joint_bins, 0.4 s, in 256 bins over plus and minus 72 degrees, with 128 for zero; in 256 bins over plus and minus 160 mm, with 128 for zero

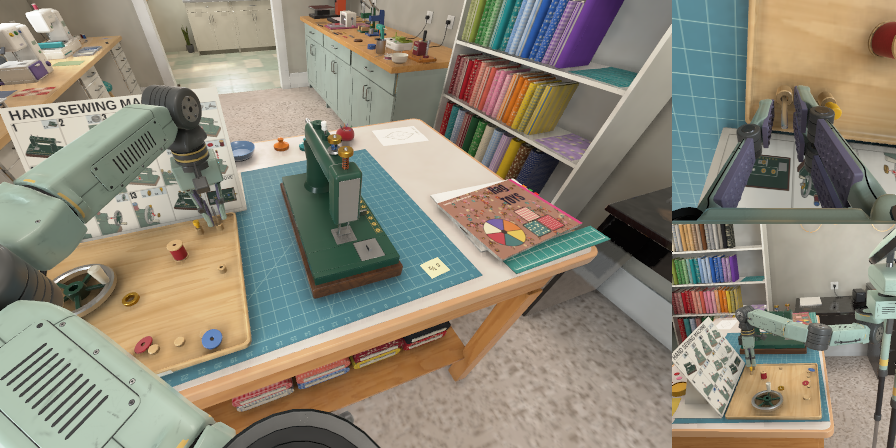R joints -52 103 85 82 77 97 139, 791 101 52, 0 0 -100, -17 99 0, 18. Torso joints 616. Base. Head -17 43. Camera 235 -24 481, 70 -22 -68, -30 -96 0

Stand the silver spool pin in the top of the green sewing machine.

128 127 128 129 128 127 128 0 128 128 128 128 128 128
